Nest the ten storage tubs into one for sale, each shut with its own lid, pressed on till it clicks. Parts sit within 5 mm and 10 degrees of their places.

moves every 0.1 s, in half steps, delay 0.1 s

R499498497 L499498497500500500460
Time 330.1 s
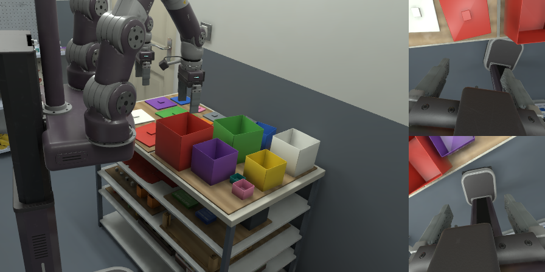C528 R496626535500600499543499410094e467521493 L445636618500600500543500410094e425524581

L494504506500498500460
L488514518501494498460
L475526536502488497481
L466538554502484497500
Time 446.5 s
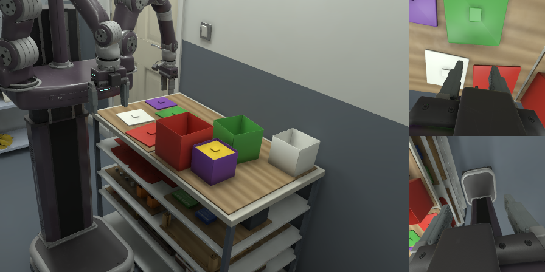C528 R436625517499600500426499432094e387521532 L465673686500600499565499424048e451555656

L477536595502498501500
L475536594
L476538593
L478538594
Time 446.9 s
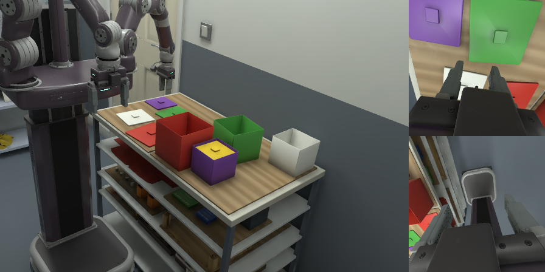C528 R435625517499600500426499432094e387521532 L461681704500600499566499425048e448564665

L478536594
L477534591
L481530579
L484524564503498499500
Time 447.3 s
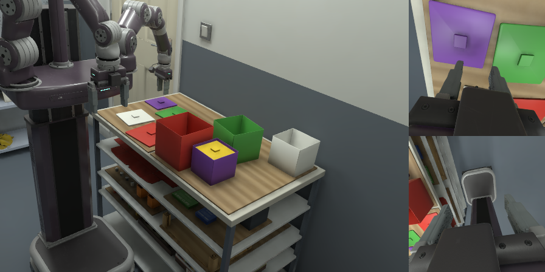C528 R435625517499600500426499432094e387521532 L456689724500600499566499425048e445580675

L489518545
L493510529
L497504515
hold
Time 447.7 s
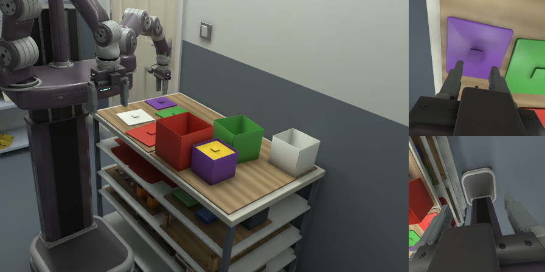C528 R435625517499600500426499432094e387521532 L454693733500600499566499425048e443592679

hold
hold
hold
L499510497
L499526497
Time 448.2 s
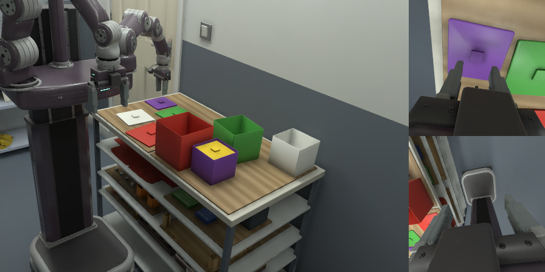C528 R435625517499600500426499432094e387521532 L454693733500600500566500425048e443593679

L498540499
L497548498
L498544496
L499534497
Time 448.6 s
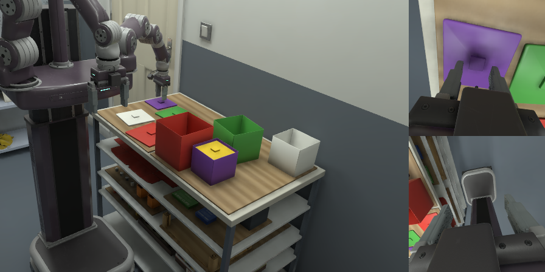C528 R435625517499600500426499432094e387521532 L453703733500600499566500425048e442601680

L501522498
L499516497
hold
hold
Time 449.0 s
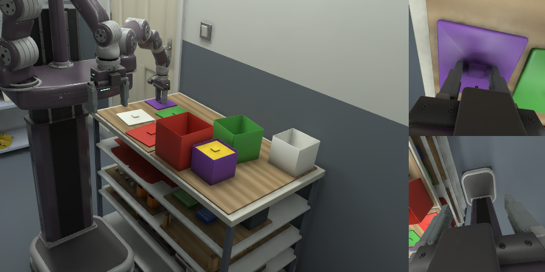C528 R435625517499600500426499432094e387521532 L453708733500600500566500425048e442607679

hold
L501498498500500500460
L501498498500500500460
L498498499500500500464
hold
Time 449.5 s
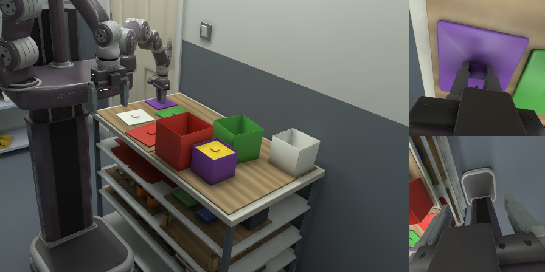C528 R435625517499600500426499432094e387521532 L454708733500600500566500425029e443608679

L499498497
hold
hold
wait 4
L501478496
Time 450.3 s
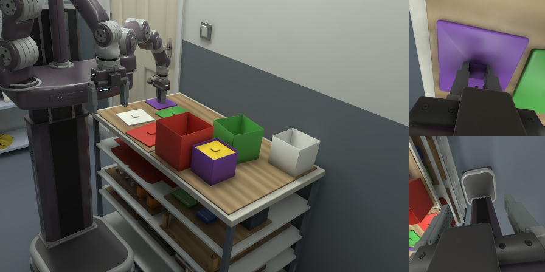C528 R435625517499600500426499432094e387521532 L453708733500600500567500425028e443608679

L500456493
L503430485
L506414473
L514408451
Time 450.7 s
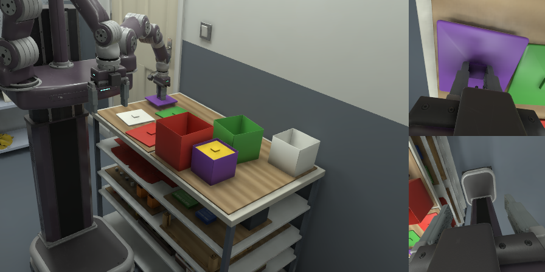C528 R435625517499600500426499432094e387521532 L454697731500600500567500425028e443592679

L520416431
L525432413
L530448402
L532462396
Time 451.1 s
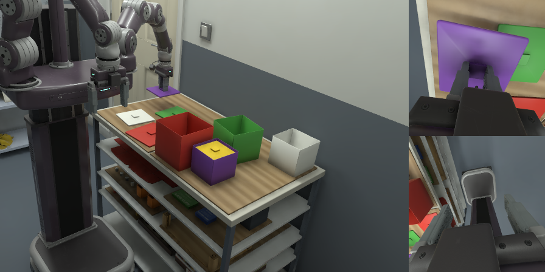C528 R435625517499600500426499432094e387521532 L458683719500600501566501425028e446574673

L531470393
L531472393500502500500
L531474393
L531474393
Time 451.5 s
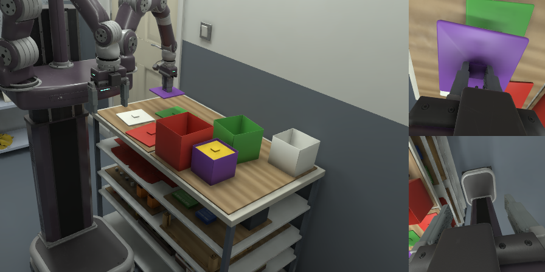C528 R435625517499600500426499432094e387521532 L465676697500600501566501425028e451560661

L532474391
L532476391
L532476391
L533474394
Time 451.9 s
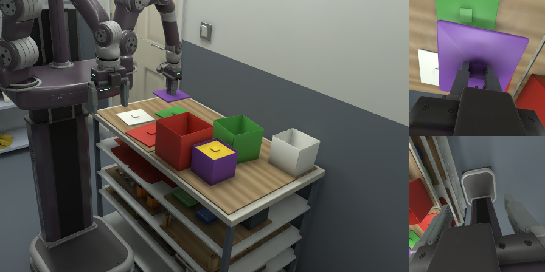C528 R436625517499600500426499432094e387521532 L472671675500600502566502425028e456550648

L531474393
L531474393496502499500
L532476391
L532476391
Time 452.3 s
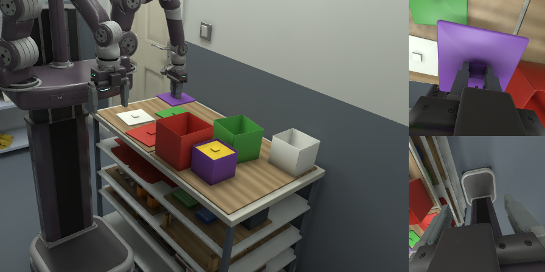C528 R436625517499600500426499432094e387521532 L480665652499600501566501425028e460543633

L531476393
L529474392e500482432
L529474392e499484434
L529474392e500486440
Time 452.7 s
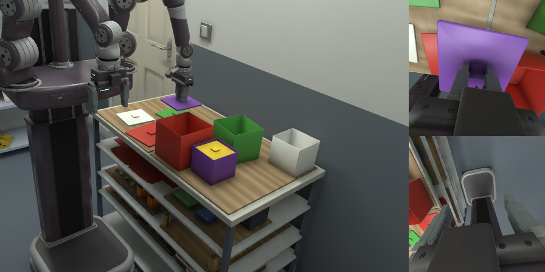C528 R436625517499600500426499432094e387521532 L487660630499600501565501424028e461539619

L531474393e502488443
L532474391e499492444
L532474391
L529478392
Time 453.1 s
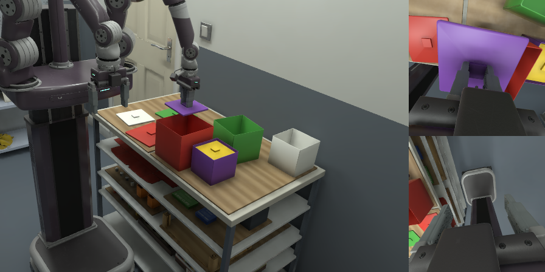C528 R436626517499600500426499432094e387521532 L495655605499600501565501424028e461536603

L531482393497502501500
L529496399
L525510409
L518530430
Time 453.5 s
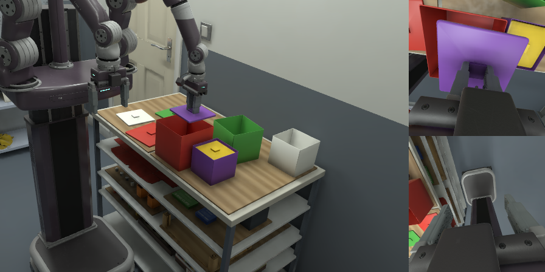C528 R436625516499600500426499432094e387521532 L502653583499600501565502424028e465539592

L512542453
L507540476
L502532489
L498518496
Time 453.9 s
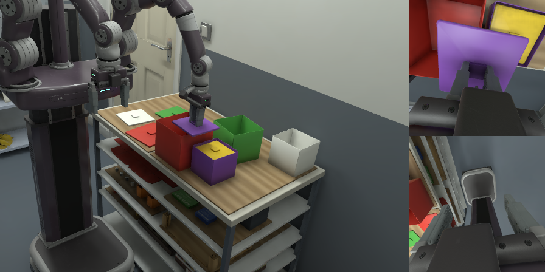C528 R436626516499600500426499432094e387521532 L505660575499600501565501424028e470544587

hold
hold
hold
hold
hold
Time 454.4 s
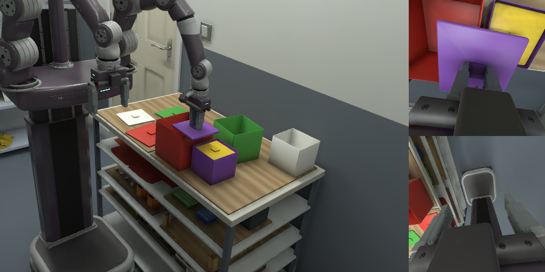C528 R436625516499600500426499432094e387521532 L505663574499600500565501424029e471546587

L496498502
L495498504
hold
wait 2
L513494495
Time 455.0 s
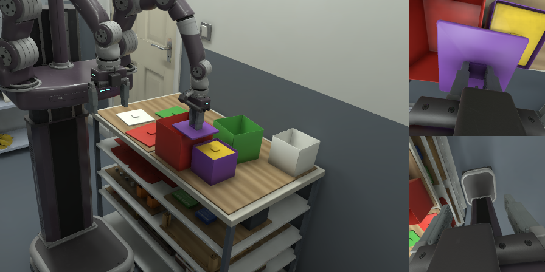C528 R436625517499600500426499432094e387521532 L505663575499600500565501424029e471546587

L529490488
L548488482
L563488478
L563500478
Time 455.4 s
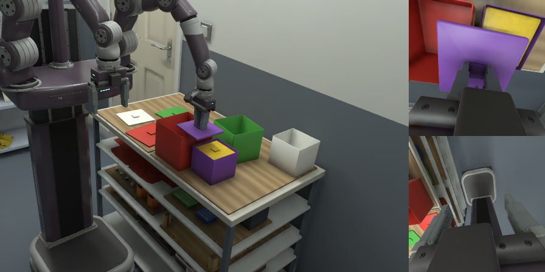C528 R436625516499600500426499432094e387521532 L511662572499600500565501424028e474547586

L557514480499500497500
L543534486
L528550490
L513552495
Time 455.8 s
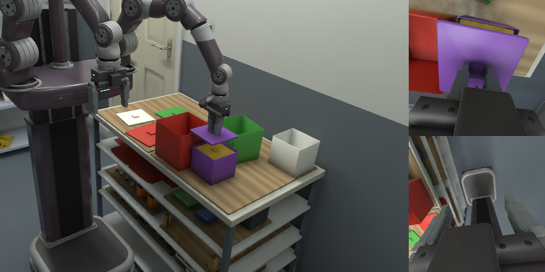C528 R436625516499600500426499432094e386521532 L525667568499600501565501424028e483557583

L504544498
L500532500
L497524501
L497516501
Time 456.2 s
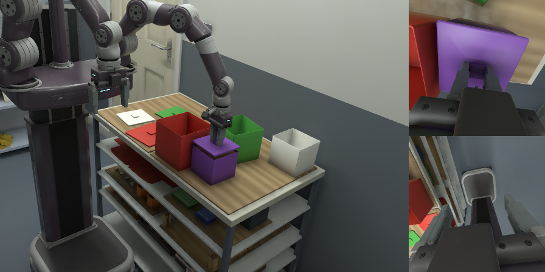C528 R436625517499600500426499432094e386521532 L526676567500600500565501424028e486564582

L497514501
L497510501
L497508501
L497504501
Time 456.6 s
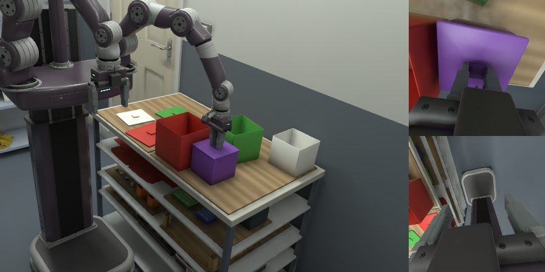C528 R436625517499600500426499432094e386521532 L526679567500600500565500424028e487565581

hold
hold
L497508501
L497514501
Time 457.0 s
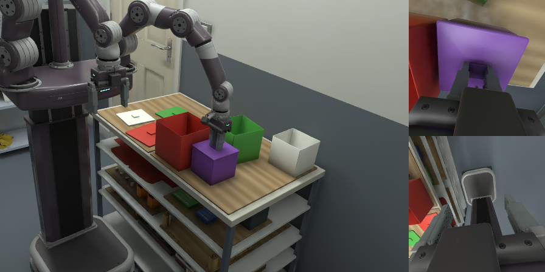C528 R436625516499600500426499432094e387521532 L526679567500600500565500424028e487566581

L497522501
L497528501
L499528502
hold
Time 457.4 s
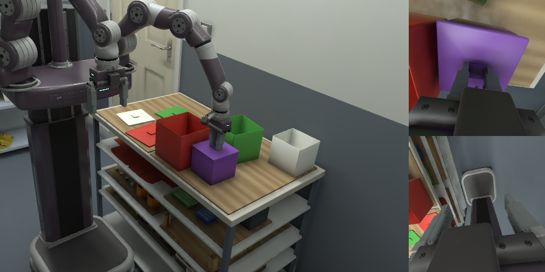C528 R435625517499600500426499432094e387521532 L526680567500600500565500424028e488567581

hold
L499510502
L499490502
L499454502
